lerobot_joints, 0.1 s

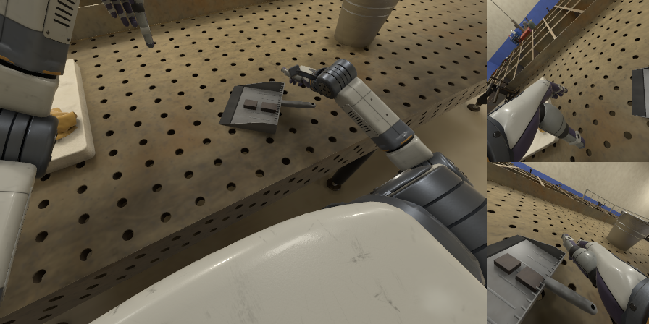R joints 1 57 8 114 32 -63 54, 551 -460 85, 36 10 -93, 82 -50 27, 0, tips 65 96 79, 23 80 105, 5 84 111, -13 78 105, -31 69 91. L joints 88 -6 -44 71 32 -111 47, 623 -56 333, 0 0 -100, -100 0 0, 96, tips 15 12 123, 21 -106 124, 4 -106 125, -13 -107 122, -28 -104 102. Torso joints 638. Base. Camera 113 -33 516, 48 -25 -84, -46 -89 0
{"right_j1.pos": 0.6, "right_j2.pos": 56.8, "right_j3.pos": 8.0, "right_j4.pos": 114.2, "right_j5.pos": 32.0, "right_j6.pos": -63.3, "right_j7.pos": 53.8, "right_grip.pos": 0, "right_thumb_x.pos": 64.6, "right_thumb_y.pos": 95.6, "right_thumb_z.pos": 79.4, "right_index_x.pos": 23.0, "right_index_y.pos": 80.3, "right_index_z.pos": 104.8, "right_middle_x.pos": 5.1, "right_middle_y.pos": 84.2, "right_middle_z.pos": 111.0, "right_ring_x.pos": -13.4, "right_ring_y.pos": 78.0, "right_ring_z.pos": 105.4, "right_little_x.pos": -31.2, "right_little_y.pos": 69.0, "right_little_z.pos": 90.7, "left_j1.pos": 87.8, "left_j2.pos": -5.9, "left_j3.pos": -44.0, "left_j4.pos": 70.7, "left_j5.pos": 31.8, "left_j6.pos": -111.2, "left_j7.pos": 47.4, "left_grip.pos": 100, "left_thumb_x.pos": 15.0, "left_thumb_y.pos": 12.0, "left_thumb_z.pos": 123.1, "left_index_x.pos": 21.1, "left_index_y.pos": -105.6, "left_index_z.pos": 124.2, "left_middle_x.pos": 4.0, "left_middle_y.pos": -106.2, "left_middle_z.pos": 125.3, "left_ring_x.pos": -12.6, "left_ring_y.pos": -106.9, "left_ring_z.pos": 121.5, "left_little_x.pos": -28.2, "left_little_y.pos": -104.4, "left_little_z.pos": 102.2, "t1.pos": 638.1, "forward.pos": 0.0, "left.pos": 0.0, "turn_left.pos": 0.0}

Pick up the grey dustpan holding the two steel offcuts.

{"right_j1.pos": 0.7, "right_j2.pos": 56.4, "right_j3.pos": 7.6, "right_j4.pos": 113.6, "right_j5.pos": 31.4, "right_j6.pos": -62.6, "right_j7.pos": 53.6, "right_grip.pos": 0, "right_thumb_x.pos": 64.7, "right_thumb_y.pos": 95.9, "right_thumb_z.pos": 79.3, "right_index_x.pos": 23.0, "right_index_y.pos": 81.1, "right_index_z.pos": 105.0, "right_middle_x.pos": 5.1, "right_middle_y.pos": 84.1, "right_middle_z.pos": 110.9, "right_ring_x.pos": -13.5, "right_ring_y.pos": 78.6, "right_ring_z.pos": 105.9, "right_little_x.pos": -31.3, "right_little_y.pos": 69.0, "right_little_z.pos": 90.6, "left_j1.pos": 87.8, "left_j2.pos": -5.9, "left_j3.pos": -44.0, "left_j4.pos": 70.7, "left_j5.pos": 31.8, "left_j6.pos": -111.1, "left_j7.pos": 47.4, "left_grip.pos": 100, "left_thumb_x.pos": 15.0, "left_thumb_y.pos": 12.0, "left_thumb_z.pos": 123.1, "left_index_x.pos": 21.1, "left_index_y.pos": -105.6, "left_index_z.pos": 124.2, "left_middle_x.pos": 4.0, "left_middle_y.pos": -106.2, "left_middle_z.pos": 125.3, "left_ring_x.pos": -12.6, "left_ring_y.pos": -106.9, "left_ring_z.pos": 121.5, "left_little_x.pos": -28.2, "left_little_y.pos": -104.4, "left_little_z.pos": 102.2, "t1.pos": 638.1, "forward.pos": 0.0, "left.pos": 0.0, "turn_left.pos": 0.0}
